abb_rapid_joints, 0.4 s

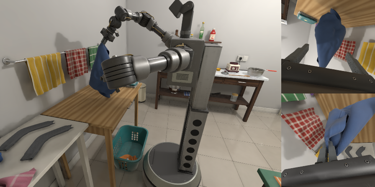R joints 126 12 -107 77 -70 4 81, 693 -111 595, 59 6 -80, -78 27 -56, 5. L joints 92 59 -115 127 2 -11 80, 523 142 403, 50 -79 -34, 85 53 0, 110. Torso joints 794. Base. Camera 129 993 714, 18 -89 -42, -98 -21 2
T_ROB_R: MoveAbsJ [125.8,12.3,-107.0,77.2,-70.2,4.5,81.5], vmax, fine, tool0;
T_ROB_R: g_MoveTo 4.6;
T_ROB_L: MoveAbsJ [91.9,58.8,-115.2,126.7,1.5,-11.4,80.1], vmax, fine, tool0;
T_ROB_L: g_MoveTo 110.0;
Set_torso [794.0];
Set_base [0.0,0.0,0.0];

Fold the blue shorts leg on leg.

T_ROB_R: MoveAbsJ [124.0,14.2,-103.9,71.7,-70.8,12.9,88.8], vmax, fine, tool0;
T_ROB_R: g_MoveTo 0.0;
T_ROB_L: MoveAbsJ [91.5,57.8,-114.8,127.5,1.7,-13.7,80.4], vmax, fine, tool0;
Set_base [0.1,0.0,0.0];
